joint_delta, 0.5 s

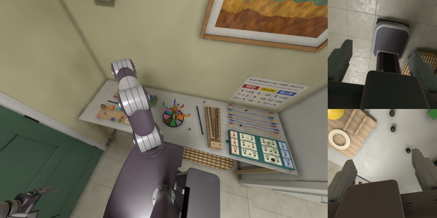R joints 52 35 41 81 -1 23 -11, 299 -499 158, -1 0 -100, -65 -76 0, 93. L joints -5 22 13 110 0 34 5, 424 159 312, 0 0 -100, 0 -100 0, 94. Torso joints 841. Base. Head -75 58. Camera -40 -69 923, 14 -51 -85, -97 -26 0

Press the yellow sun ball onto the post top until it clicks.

R384638434358513566487500 L500498500502501499499500 B500500500
